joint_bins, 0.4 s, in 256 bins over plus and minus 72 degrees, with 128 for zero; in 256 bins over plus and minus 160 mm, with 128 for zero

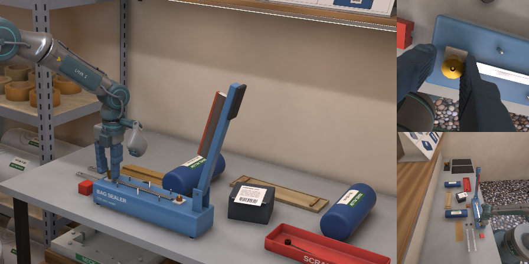R joints 37 20 106 0 53 158, 436 -302 94, 1 0 -100, -26 -97 0, 32. Torso joints 19. Base. Camera -1101 -1032 854, 90 28 -34, 31 -95 4

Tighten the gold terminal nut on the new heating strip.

128 129 127 128 129 106 91 128 128 128 128
